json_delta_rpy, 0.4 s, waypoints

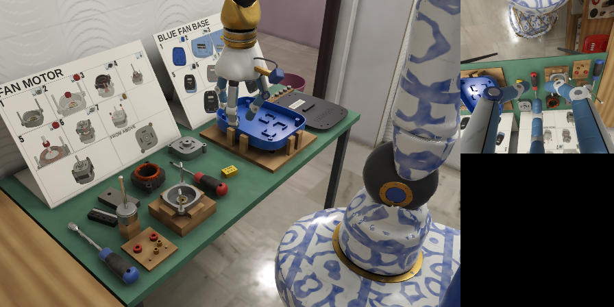R 377 -64 265, -1 0 -100, 76 65 -1, 29, tips 0 -22 147, 19 11 147, -19 11 147. Base. Camera 81 585 682, 35 -73 -58, -90 -44 1

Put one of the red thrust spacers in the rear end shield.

{"arm": {"position": {"x": 84.0, "y": 115.7, "z": -55.7}, "rotation": {"roll": 0.3, "pitch": -1.0, "yaw": -18.4}, "index": {"index_x": -0.2, "index_y": -0.2, "index_z": -0.1}, "middle": {"middle_x": 0.2, "middle_y": -0.2, "middle_z": -0.1}}, "base": {"forward": 0.2, "left": -0.2, "turn_left": 0.0}}
